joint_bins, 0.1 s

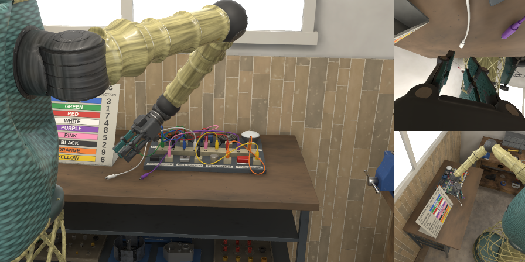R joints 98 32 39 88 -15 -66 51, 640 -130 85, -61 53 -58, -66 -75 1, 32. Torso joints 843. Base. Camera -932 -658 775, 92 16 -35, 18 -98 2

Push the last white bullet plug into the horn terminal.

127 127 128 127 128 128 127 73 128 128 128 128
